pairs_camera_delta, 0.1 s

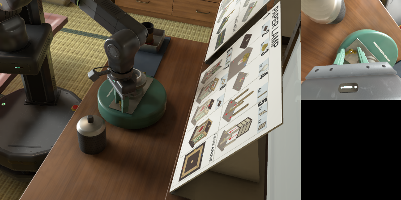R -93 13 1113, -5 73 68, -48 -61 62, 39. Camera 849, 5 -73 -68

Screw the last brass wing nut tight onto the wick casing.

position x=+0 y=+0 z=+1 grip=-15
